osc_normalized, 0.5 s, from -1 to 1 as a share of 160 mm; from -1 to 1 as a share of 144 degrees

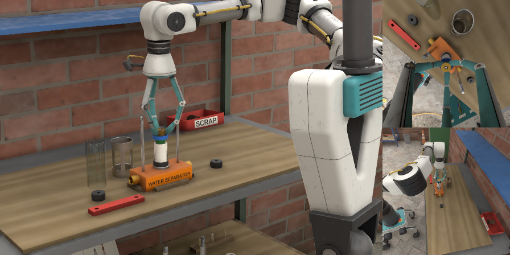R 591 -104 157, 0 1 -100, 6 -100 -1, 21, tips 0 -17 199, 15 6 199, -14 10 199. Base. Camera -491 1066 637, 61 -74 -29, -77 -64 -1

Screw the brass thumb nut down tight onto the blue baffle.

[0.001, -0.001, 0.002, 0.000, 0.000, 0.000, 0.69, 0.000, -0.120, 0.032, 0.158, 0.034, 0.047, -0.101, 0.140, 0.053, 0.000, 0.000, 0.000]
